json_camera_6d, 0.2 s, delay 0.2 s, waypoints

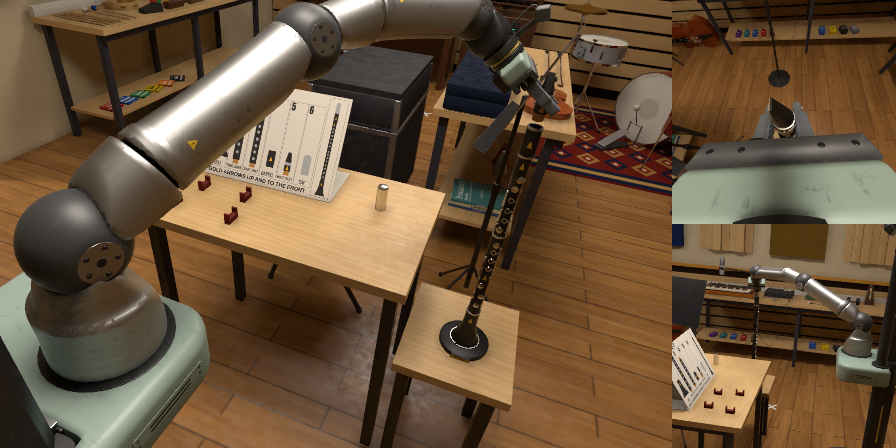R 405 -224 861, 73 65 20, -26 54 -80, 25. Base. Camera 1467, 6 -81 -58
{"arm": {"position": [0.405, -0.224, 0.861], "rotation": [0.632, -0.527, -0.568, -0.263, 0.543, -0.797], "gripper": 0.025}, "base": [0.000, 0.000, 0.000]}

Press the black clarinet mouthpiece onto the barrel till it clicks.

{"arm": {"position": [0.405, -0.220, 0.862], "rotation": [0.632, -0.527, -0.568, -0.260, 0.547, -0.796], "gripper": 0.000}, "base": [0.000, 0.000, 0.000]}
